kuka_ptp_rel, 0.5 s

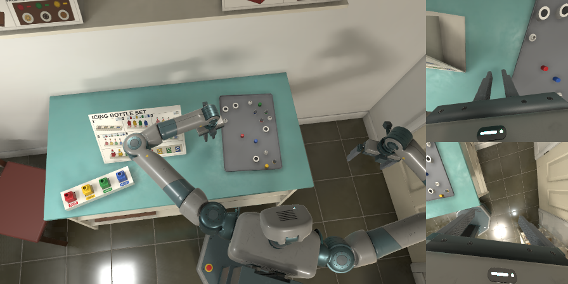R joints 115 58 -86 116 -66 107 -118, 481 -319 320, 0 0 -100, 0 -100 0, 128. L joints 83 66 -83 120 -91 93 -87, 497 368 93, -1 0 -100, 63 -78 -1, 28. Torso joints 645. Base. Camera -121 212 1659, 36 8 -93, 27 -96 2

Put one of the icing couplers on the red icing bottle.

R: PTP_REL {A1 0.05, A2 0.07, A3 0.03, A4 0.18, A5 0.05, A6 -0.02, A7 0.11}
L: PTP_REL {A1 -0.80, A2 -13.98, A3 0.16, A4 -20.77, A5 -2.50, A6 -0.34, A7 -6.95}
